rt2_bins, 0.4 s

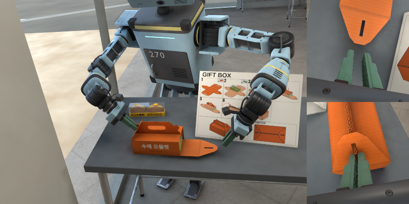R 564 78 105, -20 69 -69, 96 28 0, 3. L 461 444 62, 13 -48 -87, -96 -27 1, 16. Base. Camera 1326 672 732, -74 -47 -47, -50 86 -9

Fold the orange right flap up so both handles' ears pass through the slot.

0 129 124 128 137 131 128 254 135 104 104 124 126 128 219 128 128 128
